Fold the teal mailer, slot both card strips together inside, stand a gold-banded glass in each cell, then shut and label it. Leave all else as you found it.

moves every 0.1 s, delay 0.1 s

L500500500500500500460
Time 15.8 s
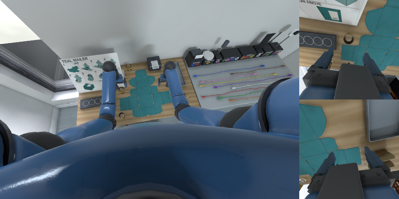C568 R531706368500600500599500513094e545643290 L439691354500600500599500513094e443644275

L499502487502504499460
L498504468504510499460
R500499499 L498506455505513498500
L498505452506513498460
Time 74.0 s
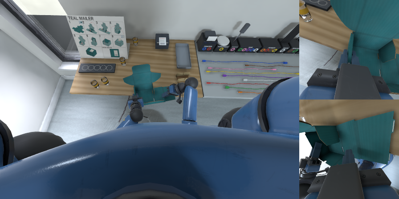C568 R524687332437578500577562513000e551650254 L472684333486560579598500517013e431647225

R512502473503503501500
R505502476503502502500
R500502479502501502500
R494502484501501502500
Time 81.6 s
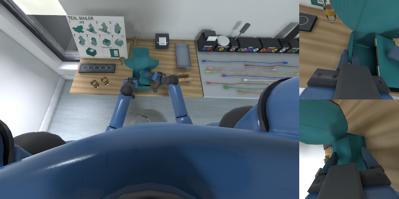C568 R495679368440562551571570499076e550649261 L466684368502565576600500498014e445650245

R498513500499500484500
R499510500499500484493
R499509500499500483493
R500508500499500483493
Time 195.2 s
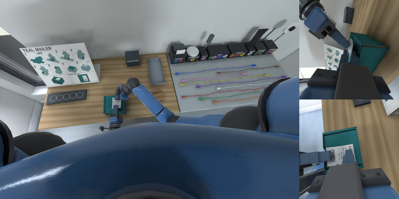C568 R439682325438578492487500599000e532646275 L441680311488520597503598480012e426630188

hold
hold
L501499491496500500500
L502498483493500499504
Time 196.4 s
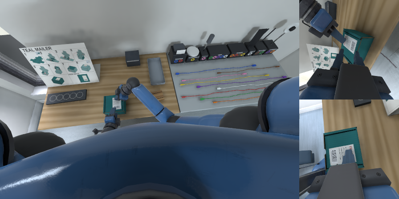C568 R439681324439579492487500599000e532646274 L442672300489558581508581442034e418621181

R503496486 L499487512
R502500486 L501496504
R501505491 L500500501
R500508496
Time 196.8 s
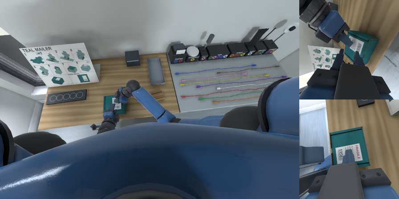C568 R440680318439579492487500599000e534647271 L441668305489559580507581441034e429624180

R499510498
R500509499
R501506500
R501505500
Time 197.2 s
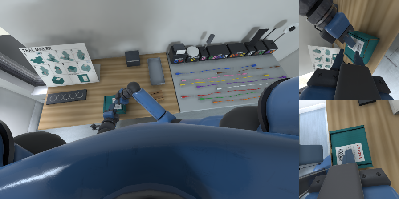C568 R440682318438578492487500599000e535647270 L441668305489559580507581441034e430624181

R501500499
R501494497
R501491493
R502493489
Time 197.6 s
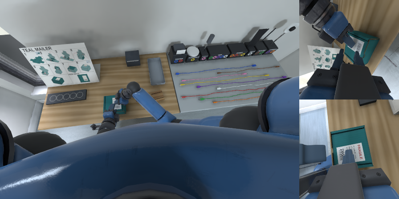C568 R440681316439579492487500599000e536647269 L442668305489559580507581441034e430624180

R502497486
R502500485
R501504490
R500508496 L500500500
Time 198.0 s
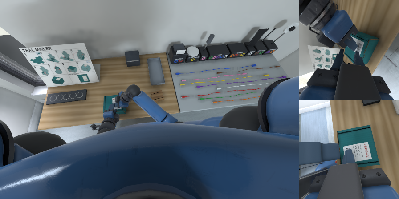C568 R441680311439579492487500599000e538648267 L441668305489559580507581441034e430624181

R500510499
R500509499
R500506500
R501504500
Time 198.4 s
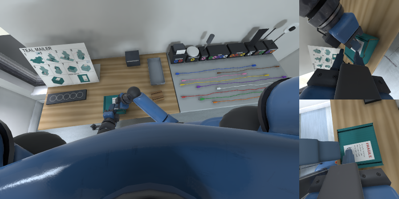C568 R441683310438578492487500599000e539648266 L441668305489559580507581441034e429624181

R501494500
R502483500500500499510
R504478501500500500507
R509481501500500500514
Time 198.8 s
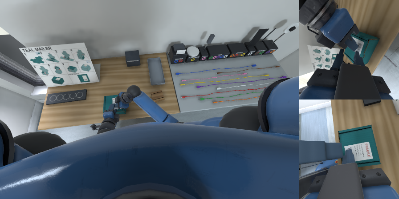C568 R442678310439579492487500599000e539648266 L442668305489559580507581441034e430624180

R515483501
R520482502500500500518
R526481503
R529481504500500500523
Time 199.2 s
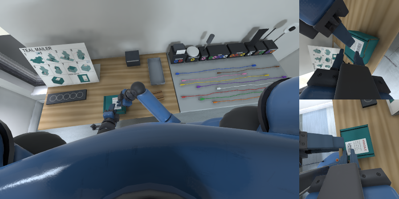C568 R449670311439579492487500599018e541649265 L442668305489559580507581441034e429624181

R524485503
R516490502
R507495501
hold
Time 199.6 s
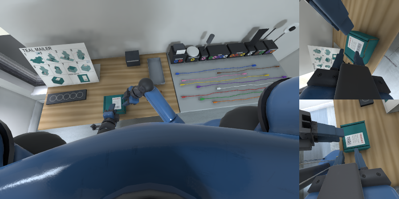C568 R458664312439579492487500599034e544649263 L441668305489559580507581441034e429624180

R500500500
hold
hold
hold
L501500499
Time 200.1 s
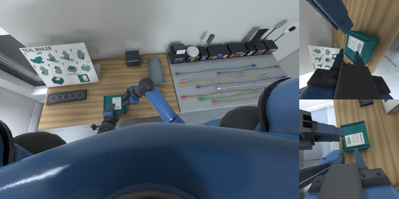C568 R458664312439579492487500599034e544649263 L442668305489559580507581441034e429624180

hold
R500500501
hold
hold
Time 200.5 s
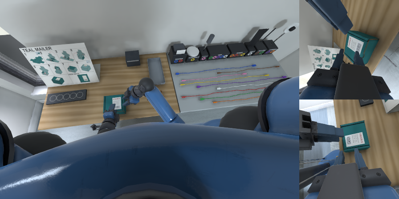C568 R459664313439579492487500599034e545649263 L442668305489559580507581441034e429624181

hold
R500497500 L500498500
R500491500e500491500 L500491500e499491500
R500483500e500482500 L500483500e499481500
R500478499e500478500 L500477499e499477499
